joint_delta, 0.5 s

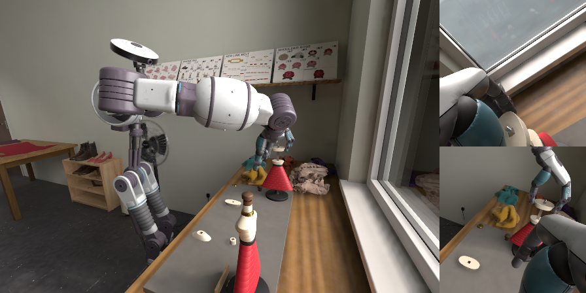R joints 108 57 -107 76 -43 75 120, 676 -357 1118, -29 7 -95, 26 97 -1, 32, tips 21 22 153, 22 94 155, 9 55 93. L joints 108 23 -107 89 64 -55 63, 793 -55 1099, 0 0 -100, -96 27 0, 65, tips 22 -13 153, 30 -99 154, 6 -98 154. Torso joints 555. Base. Camera 639 -1113 1378, -14 96 -25, 99 14 -4

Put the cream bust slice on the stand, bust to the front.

R501499501498500501500501t500500500i500499500m500500499 L473492478489463528525472t500486499i500510499m500507500 B500500500
